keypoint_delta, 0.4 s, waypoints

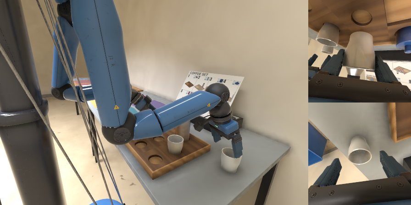R 285 319 486, 35 93 11, -31 0 95, 94. L 20 291 697, 74 67 -2, 3 0 100, 71. Base. Camera 1233, 1 30 96, 100 -2 0

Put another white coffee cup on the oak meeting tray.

R500500500 L506542489500501494500501506 B500500500
